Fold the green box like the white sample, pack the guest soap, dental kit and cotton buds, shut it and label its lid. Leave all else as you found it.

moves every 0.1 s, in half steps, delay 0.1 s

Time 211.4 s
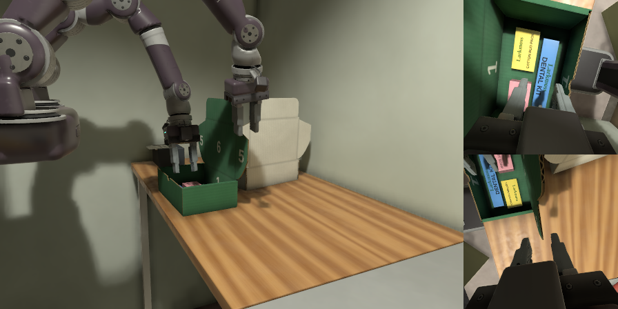C512 R510529449502597526589486544035e458430413 L468558478513597477411501455044e425444486

L487426583505502498500
L488430587504500500500
L491434591504498501500
L496438593503496503495
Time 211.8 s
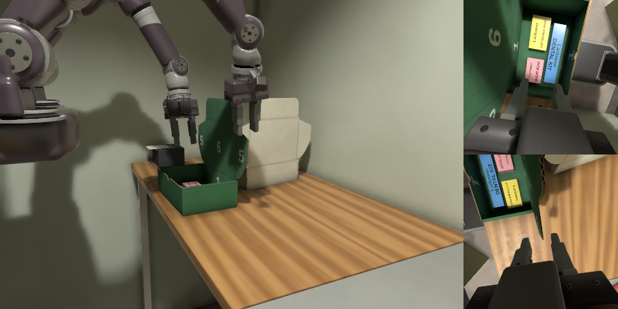C512 R510529449502597526589487544035e458430413 L466541495514597480410504456041e415433493

L500442594503494497500
L507450593504494489500
L526468583507500488500
L542488570508504490500
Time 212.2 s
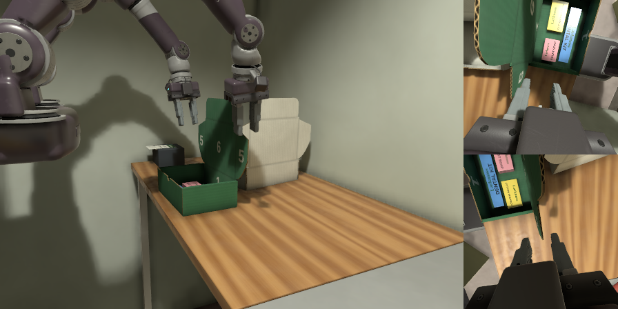C512 R510529449502596526589487544035e458430413 L466529514518597482412508453036e409429500

L535498542506504496500
R499502497 L513502516503502499497
L499500502503500499497
hold
